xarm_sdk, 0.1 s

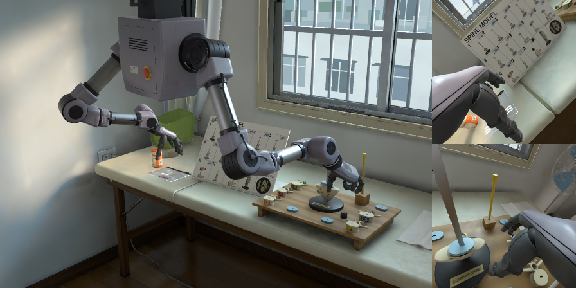R 461 -430 152, 16 29 -94, 84 -55 -3, 79, tips 15 1 124, 25 92 126, 5 97 125, -11 40 66, -27 38 60. L 200 304 145, 0 0 -100, -100 0 0, 96, tips 15 12 123, 26 -105 124, 5 -106 125, -16 -106 122, -40 -102 103. Base. Camera -921 -1519 866, 57 76 -30, 80 -61 -1
right.set_servo_cartesian([461.2, -429.6, 151.9, -178.4, -19.1, 56.3])
right.set_gripper_position(699)
right.move_thumb(15.2, 0.7, 124.4)
right.move_index(24.6, 91.9, 125.6)
right.move_middle(5.0, 97.4, 125.0)
right.move_ring(-11.3, 40.5, 66.0)
right.move_little(-27.1, 38.1, 59.6)
left.set_servo_cartesian([200.3, 304.4, 144.7, -179.9, 0.0, -89.9])
left.set_gripper_position(850)
left.move_thumb(15.0, 12.0, 123.1)
left.move_index(25.9, -105.4, 124.4)
left.move_middle(5.0, -106.2, 125.3)
left.move_ring(-16.1, -106.3, 121.7)
left.move_little(-39.7, -102.0, 103.2)
base.move(0.0, 0.0, 0.0)

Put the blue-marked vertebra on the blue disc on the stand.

right.set_servo_cartesian([464.3, -451.3, 147.9, -178.9, -18.6, 48.0])
right.set_gripper_position(605)
right.move_thumb(15.2, 5.7, 124.4)
right.move_index(24.6, 87.9, 125.6)
right.move_middle(5.0, 87.4, 124.9)
right.move_ring(-11.4, 40.5, 66.1)
right.move_little(-27.2, 38.1, 59.7)
left.set_servo_cartesian([200.1, 304.7, 144.8, -180.0, 0.1, -89.9])
base.move(0.0, 0.1, 0.0)
